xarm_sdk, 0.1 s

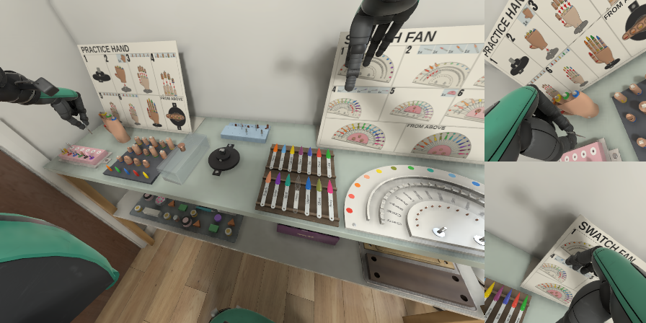R 602 4 257, 0 0 -100, 100 0 0, 96, tips 15 -12 123, 21 106 124, 4 106 125, -13 107 122, -28 104 102. L 397 688 148, 2 19 -98, -94 -33 -8, 0, tips 15 -36 124, 16 -52 126, 7 -44 70, -10 -41 62, -22 -39 56. Camera 181 37 404, 61 35 -71, 40 -91 -10
right.set_servo_cartesian([601.6, 3.9, 256.7, -180.0, 0.0, 90.0])
right.set_gripper_position(850)
right.move_thumb(15.0, -12.0, 123.1)
right.move_index(21.1, 105.6, 124.2)
right.move_middle(4.0, 106.3, 125.3)
right.move_ring(-12.5, 106.7, 121.6)
right.move_little(-28.1, 104.3, 102.2)
left.set_servo_cartesian([396.8, 687.7, 147.6, -175.2, 9.9, -69.8])
left.set_gripper_position(0)
left.move_thumb(14.9, -35.7, 124.5)
left.move_index(16.4, -52.4, 125.8)
left.move_middle(6.5, -43.8, 69.6)
left.move_ring(-10.3, -40.7, 62.0)
left.move_little(-21.7, -39.2, 56.3)

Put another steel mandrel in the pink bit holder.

right.set_servo_cartesian([601.6, 3.9, 256.7, -180.0, 0.0, 89.9])
left.set_servo_cartesian([387.6, 747.5, 145.2, -175.2, 10.4, -62.8])
left.move_thumb(16.9, -41.7, 123.5)
left.move_index(16.4, -52.7, 124.8)
left.move_middle(6.5, -43.8, 69.5)
left.move_ring(-10.3, -40.7, 61.0)
left.move_little(-20.7, -40.2, 55.3)
